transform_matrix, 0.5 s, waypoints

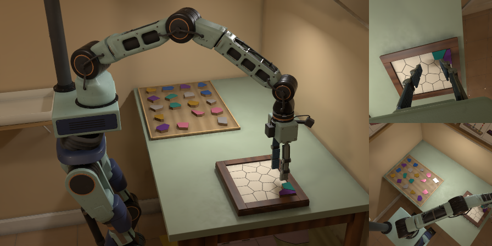R 581 -338 84, 1 0 -100, 2 -100 0, 57. Base. Camera 61 -1492 907, 16 87 -47, 98 -20 -3
matrix: 1.000 0.022 0.010 0.581 0.022 -1.000 -0.002 -0.338 0.010 0.003 -1.000 0.084; gripper: 0.057
base: 0.000 0.000 0.000

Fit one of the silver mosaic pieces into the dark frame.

matrix: 0.989 0.149 0.003 0.567 0.149 -0.989 -0.002 -0.159 0.002 0.003 -1.000 0.087
